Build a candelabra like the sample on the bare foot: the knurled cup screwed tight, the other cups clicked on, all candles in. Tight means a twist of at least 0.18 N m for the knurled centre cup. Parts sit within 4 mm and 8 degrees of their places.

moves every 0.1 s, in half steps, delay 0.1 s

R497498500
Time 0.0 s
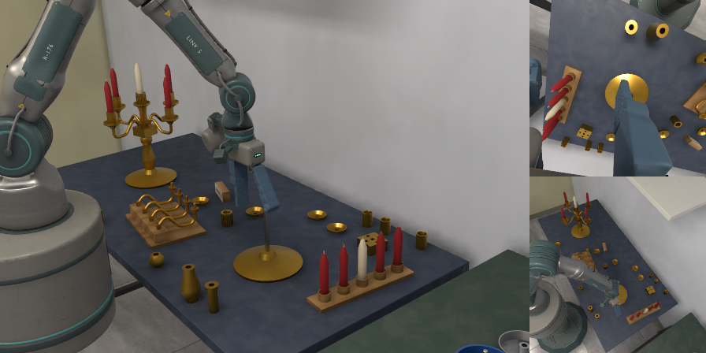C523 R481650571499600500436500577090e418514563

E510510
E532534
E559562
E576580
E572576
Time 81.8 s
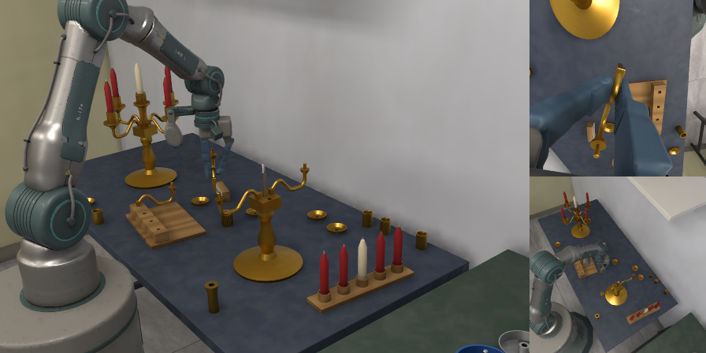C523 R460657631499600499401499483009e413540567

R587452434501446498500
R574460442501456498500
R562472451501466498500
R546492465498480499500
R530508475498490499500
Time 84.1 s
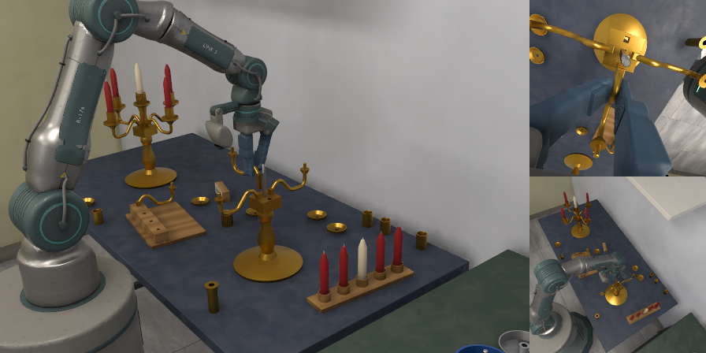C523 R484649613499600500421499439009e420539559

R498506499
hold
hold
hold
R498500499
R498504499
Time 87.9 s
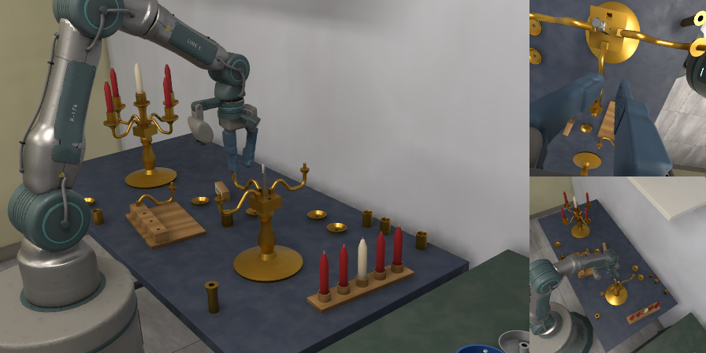C523 R475647614500600500415500448021e414537556

R403508536497572501500
R411510540499574502500
R417512541500574502500
R419512543500574502500
R421516548498572502500
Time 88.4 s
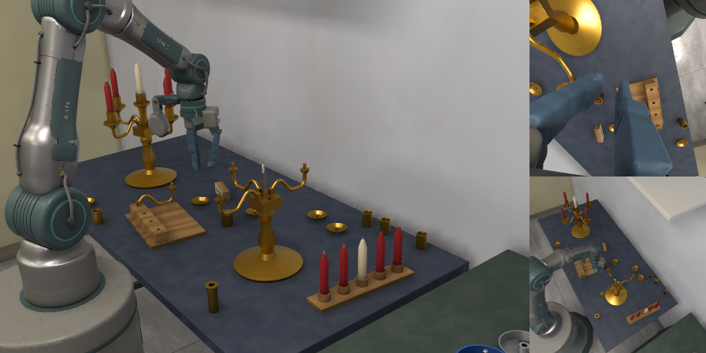C523 R449649625501600498401501514021e405535557

R423518553498572502500
R424518556499572504500
R425520559500574504500
R421524569501574504500
R419530581500568503505
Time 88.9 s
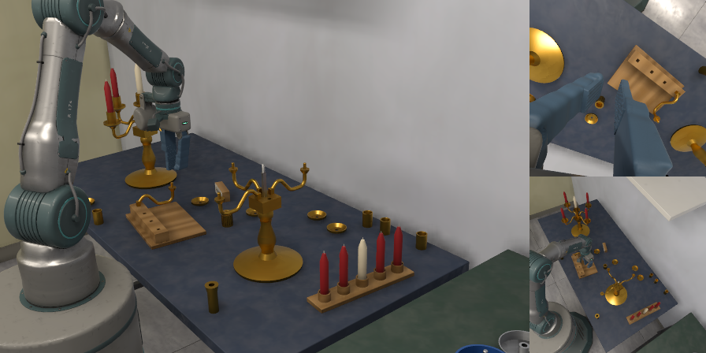C523 R429654639497600496430501571021e402537566

R421534590502546501500
R423540595502522501500
R428546599
R434550603
R445556600504500502500
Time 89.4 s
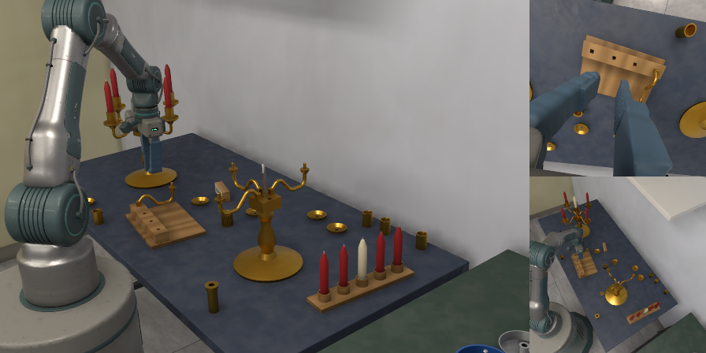C523 R410665663496600496452502588026e398546585

R455558594
R468558578
R480556562
R490548540
R494538524
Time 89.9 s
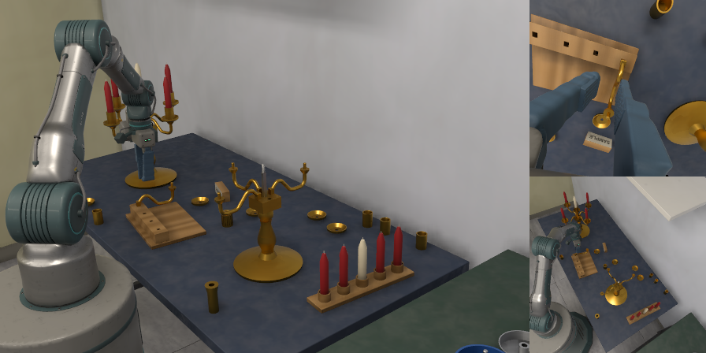C523 R401680684496600496452501588026e395562605

R497520510
hold
R503498499
hold
R501498498
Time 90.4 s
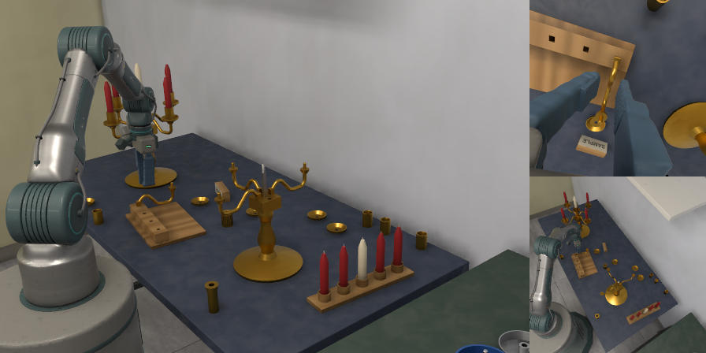C523 R400684686495600497452500588026e395566608

hold
hold
hold
R502496496
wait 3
R497516494
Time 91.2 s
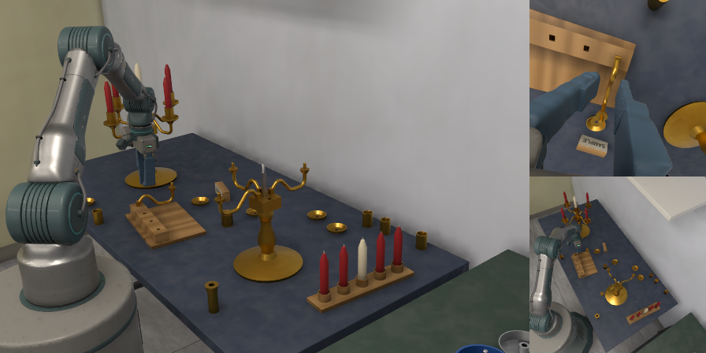C523 R400684686495600497452500588026e395566608

R493538492
R491554491
R495552493
R499542493
R502528492
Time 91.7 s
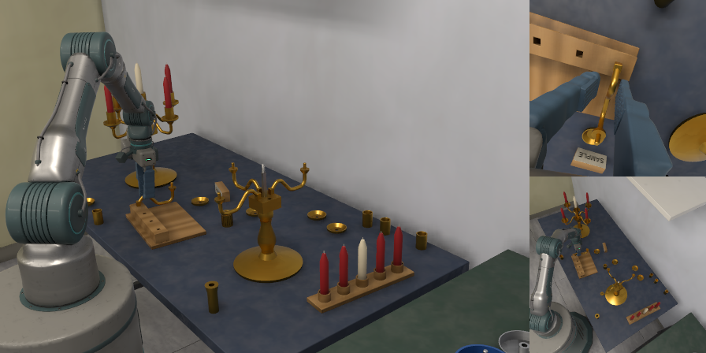C523 R399693685495600497452501588026e395570611

R502514492
R501504494
hold
hold
R500498496500500500474
hold
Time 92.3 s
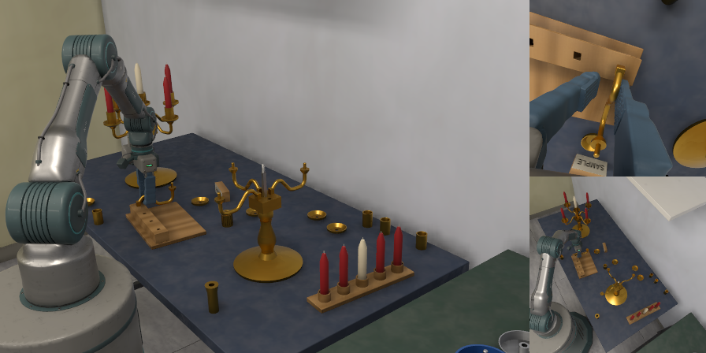C523 R399698684495600497452500588026e395571613

hold
hold
hold
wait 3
R502482496
R500468496
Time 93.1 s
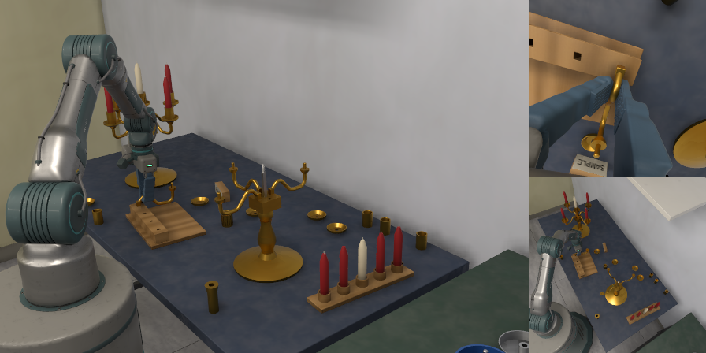C523 R399698684495600497452500588009e395571613

R501456498
R499458497
R500462500
R498466499
R499478497
